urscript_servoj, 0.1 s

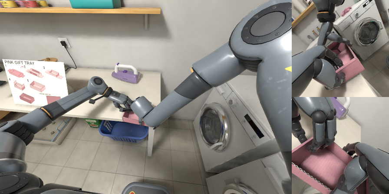R joints 123 23 -127 118 57 -50 138, 494 70 36, 0 1 -100, 100 -5 0, 96, tips 17 -19 118, 30 114 118, 6 114 120, -18 110 119. L joints 33 64 -41 85 -58 72 94, 504 179 46, -2 -23 -97, 8 97 -24, 10, tips 18 -39 119, 25 -63 123, 6 -68 123, -15 -70 121. Torso joints 579. Base. Camera 132 9 537, 71 8 -70, 11 -99 0
servoj([2.1484, 0.3970, -2.2176, 2.0539, 1.0022, -0.8654, 2.4082]) # right
rq_move(0) # right
set_thumb([0.017, -0.019, 0.118]) # right
set_index([0.030, 0.114, 0.118]) # right
set_middle([0.006, 0.114, 0.120]) # right
set_ring([-0.018, 0.110, 0.119]) # right
servoj([0.5797, 1.1096, -0.7188, 1.4804, -1.0108, 1.2499, 1.6394]) # left
rq_move(230) # left
set_thumb([0.018, -0.039, 0.119]) # left
set_index([0.025, -0.063, 0.123]) # left
set_middle([0.006, -0.068, 0.123]) # left
set_ring([-0.015, -0.070, 0.121]) # left
set_torso([0.579])
set_base([0.000, 0.000, 0.0000])

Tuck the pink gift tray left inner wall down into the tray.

servoj([2.1480, 0.3961, -2.2177, 2.0533, 1.0022, -0.8649, 2.4070]) # right
set_thumb([0.018, -0.018, 0.118]) # right
set_index([0.030, 0.112, 0.119]) # right
set_ring([-0.018, 0.109, 0.119]) # right
servoj([0.6169, 1.1189, -0.7519, 1.4992, -1.0736, 1.2353, 1.6893]) # left
rq_move(231) # left
set_thumb([0.018, -0.037, 0.121]) # left
set_index([0.025, -0.062, 0.123]) # left
set_middle([0.006, -0.066, 0.123]) # left
set_ring([-0.014, -0.064, 0.121]) # left
set_base([0.000, 0.000, -0.0005])
